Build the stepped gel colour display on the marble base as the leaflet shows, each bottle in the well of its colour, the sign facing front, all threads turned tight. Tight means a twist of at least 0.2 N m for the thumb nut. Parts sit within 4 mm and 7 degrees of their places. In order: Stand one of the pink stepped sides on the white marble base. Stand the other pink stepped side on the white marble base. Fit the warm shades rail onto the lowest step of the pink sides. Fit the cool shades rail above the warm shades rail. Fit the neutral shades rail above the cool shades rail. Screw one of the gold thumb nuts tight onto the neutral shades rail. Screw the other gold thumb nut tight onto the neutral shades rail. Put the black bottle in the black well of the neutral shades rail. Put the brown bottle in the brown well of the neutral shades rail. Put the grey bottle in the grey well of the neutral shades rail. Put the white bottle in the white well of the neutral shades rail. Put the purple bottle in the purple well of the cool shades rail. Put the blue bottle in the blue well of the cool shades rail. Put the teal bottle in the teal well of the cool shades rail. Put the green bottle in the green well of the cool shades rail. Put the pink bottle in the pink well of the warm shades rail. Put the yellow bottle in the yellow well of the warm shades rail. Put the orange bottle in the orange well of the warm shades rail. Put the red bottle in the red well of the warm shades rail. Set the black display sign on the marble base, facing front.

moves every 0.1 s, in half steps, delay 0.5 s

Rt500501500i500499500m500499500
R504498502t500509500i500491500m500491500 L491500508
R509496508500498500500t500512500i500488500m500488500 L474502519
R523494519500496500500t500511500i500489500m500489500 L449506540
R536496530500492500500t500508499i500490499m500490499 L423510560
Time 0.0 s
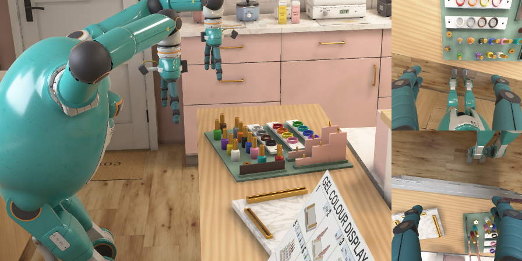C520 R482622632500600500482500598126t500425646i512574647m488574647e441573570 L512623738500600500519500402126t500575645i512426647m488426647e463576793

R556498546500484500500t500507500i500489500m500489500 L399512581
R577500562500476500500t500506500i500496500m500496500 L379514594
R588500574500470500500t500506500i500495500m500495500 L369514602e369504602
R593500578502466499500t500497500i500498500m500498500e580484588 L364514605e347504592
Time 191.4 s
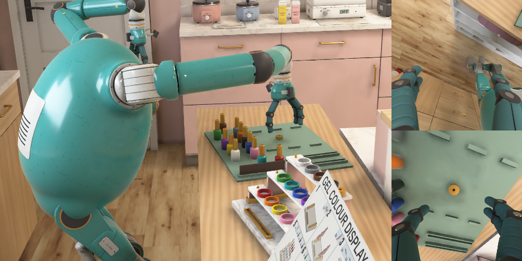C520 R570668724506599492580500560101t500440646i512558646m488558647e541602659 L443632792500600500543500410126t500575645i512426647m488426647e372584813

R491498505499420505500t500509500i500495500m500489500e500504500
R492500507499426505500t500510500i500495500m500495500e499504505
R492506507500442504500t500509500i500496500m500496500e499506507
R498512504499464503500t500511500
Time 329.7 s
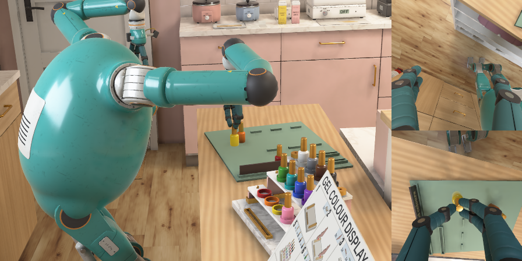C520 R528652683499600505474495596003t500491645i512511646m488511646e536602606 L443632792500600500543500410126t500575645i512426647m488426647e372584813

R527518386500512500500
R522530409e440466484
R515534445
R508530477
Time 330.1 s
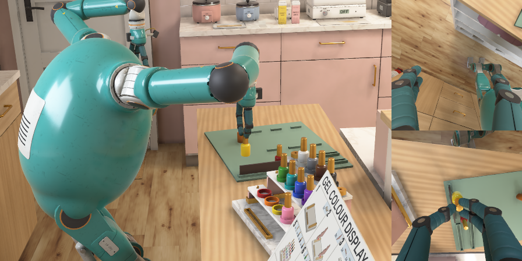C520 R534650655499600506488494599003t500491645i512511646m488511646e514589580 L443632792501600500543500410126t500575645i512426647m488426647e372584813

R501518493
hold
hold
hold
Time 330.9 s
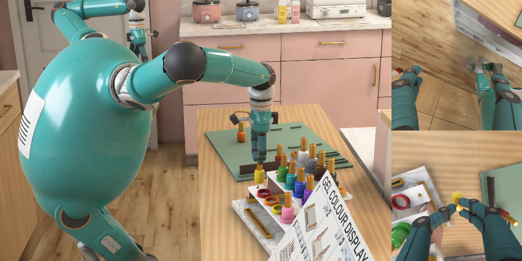C520 R541658627499600507498493600003t500491645i512511646m488511646e493576571 L443632792500600500543500410126t500575645i512426647m488426647e372584813

B493527500
B493529500
B494526499
B495520499
B497512500
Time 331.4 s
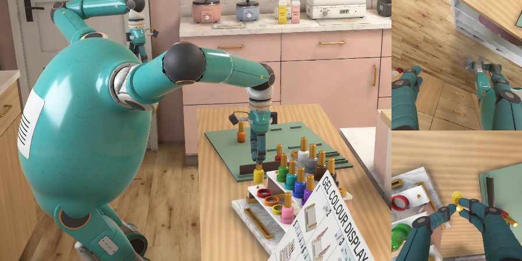C520 R540658629499600507498493600003t500491645i512511646m488511646e492576573 L442632793500600500543500410126t500575645i512426647m488426647e371584815

hold
hold
hold
hold
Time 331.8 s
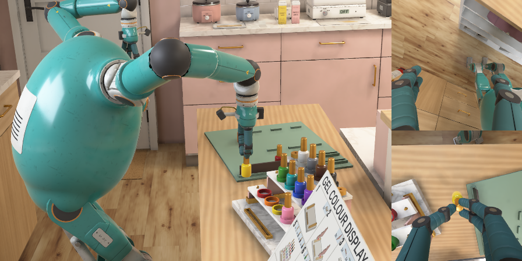C520 R531658639499600506498494600003t500491645i512511646m488511646e484576582 L434632804501600500543500410126t500575645i512426647m488426647e364584824

hold
R500488500
R501476495t500507497i500493497m500493497
R501462481
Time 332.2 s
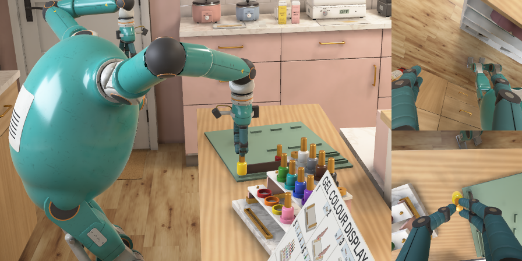C520 R530658641499600506498494600003t500491645i512511646m488511646e482576585 L432632806500600500543500410126t500575645i512426647m488426647e362584826

R502452462
R503452429500502500500
R504462399498506501500
R503474381498510501500
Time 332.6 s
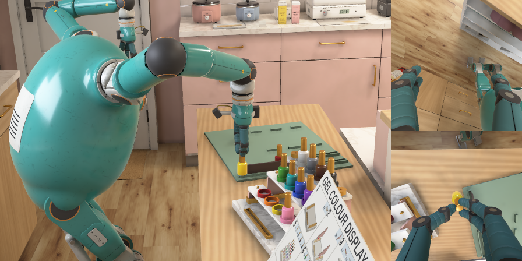C520 R530657641499600506498494600003t500491645i512511646m488511646e482576585 L433632806500600500543500410126t500575645i512426647m488426647e362584826

R505482375500514500500
R511488374500518500500e461494497
R517490373498520501500e481502495
R528492376497520499500e502508496
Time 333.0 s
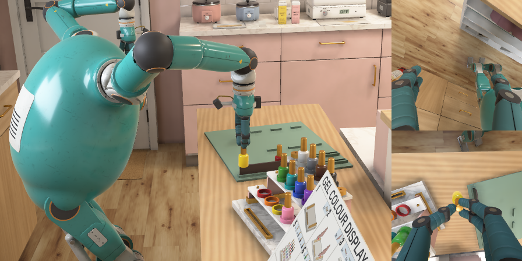C520 R530648632499600507498493600003t500491645i512511646m488511646e473571584 L433632806500600500543500410126t500575645i512426647m488426647e362584826

R540492380497518499500
R553500394498514501500
R558508412498510501500
R546524444
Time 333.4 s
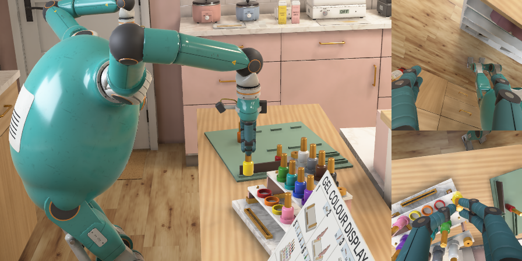C520 R531643606500600507508493599003t500491645i512511646m488511646e461567583 L432632806500600500543500410126t500575645i512426647m488426647e362584826

R526534469497502499500
R512528489
R503516498
R501510502
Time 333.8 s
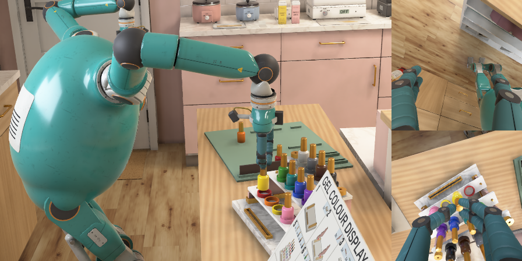C520 R539642580500600507521493597003t500491645i512511646m488511646e466570582 L432632806500600500543500410126t500575645i512426647m488426647e362584826

R500508500
hold
hold
hold
